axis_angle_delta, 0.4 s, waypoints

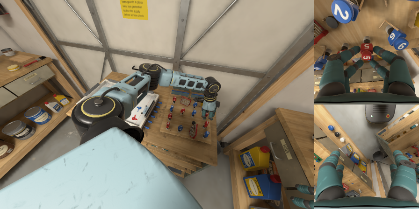R 358 -202 289, 0 0 -100, 0 100 0, 112, tips 19 -66 131, 19 66 131, -19 66 131, -19 -66 131. L 570 161 60, 10 -30 -95, 95 31 0, 26, tips 19 21 131, 19 -21 131, -19 -15 131, -19 15 130. Base. Head 53 50. Camera 99 62 602, 38 52 -77, 80 -60 0

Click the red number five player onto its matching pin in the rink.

right position: 0.0 0.0 0.0
left position: 0.0 0.1 2.4; gripper: 0.4; thumb: 0.0 -3.4 -1.8; index: 0.0 4.6 -3.1; middle: 0.0 4.2 -3.0; ring: 0.0 -4.2 -3.0
base: 0.0 0.0 0.0
head: -0.2 0.0
